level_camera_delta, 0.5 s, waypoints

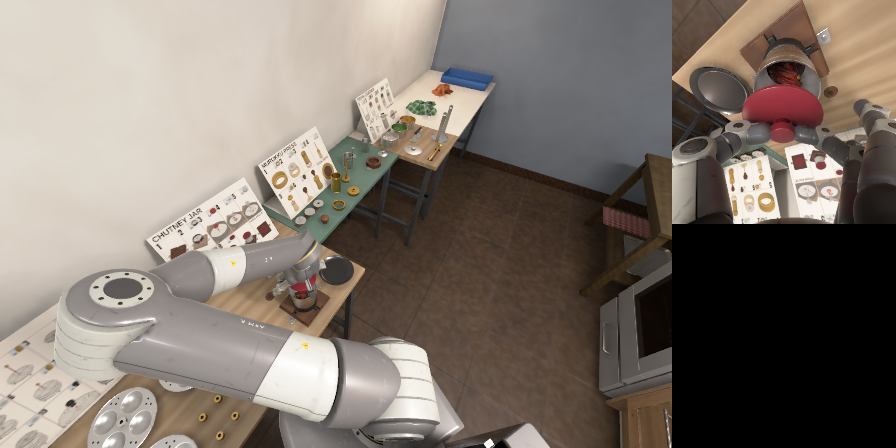R -121 803 498, -13 94 32, -93 -1 -36, 22, tips 0 -26 157, 30 94 176, 0 20 159, -30 99 175. Base. Camera 975, 0 74 68, 100 0 0

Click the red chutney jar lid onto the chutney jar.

R501519487500500500486t500506498i500500500m500489495r500500500 B500500500
